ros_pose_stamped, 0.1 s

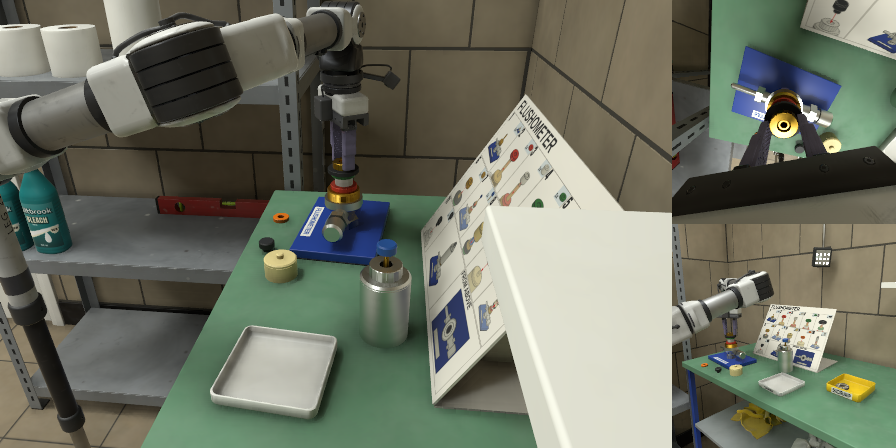R 703 296 148, 1 1 -100, 47 -88 0, 38. Base. Camera 786 -557 477, -10 88 -47, 99 11 -1
pose: {position: {x: 0.7034, y: 0.2965, z: 0.1483}, orientation: {x: -0.970, y: -0.244, z: -0.007, w: 0.001}}
gripper: {position: 0.0377}
base: {forward: 0.0000, left: 0.0000, turn_left: 0.000}

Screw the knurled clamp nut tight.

pose: {position: {x: 0.7038, y: 0.2970, z: 0.1478}, orientation: {x: -0.986, y: -0.168, z: -0.003, w: 0.003}}
gripper: {position: 0.0262}
base: {forward: 0.0000, left: -0.0001, turn_left: 0.000}
